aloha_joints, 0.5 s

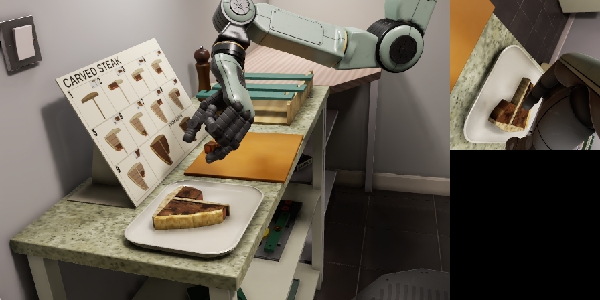R joints -29 13 99 37 -92 -136, 504 374 101, 55 48 -68, -82 45 -34, 29, tips 20 23 149, 20 89 150, 8 53 89, -13 49 79. Torso joints 697. Camera 156 1116 437, 35 -85 -39, -93 -35 -7
[-0.505, 0.225, 1.722, 0.649, -1.598, -2.378, 0.25, 0.020, 0.023, 0.149, 0.020, 0.089, 0.150, 0.008, 0.053, 0.089, -0.013, 0.049, 0.079, 0.697]

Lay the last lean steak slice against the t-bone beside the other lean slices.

[-0.439, 0.094, 1.878, 0.619, -1.450, -2.103, 0.25, 0.019, 0.023, 0.149, 0.020, 0.089, 0.150, 0.008, 0.053, 0.089, -0.013, 0.049, 0.080, 0.697]
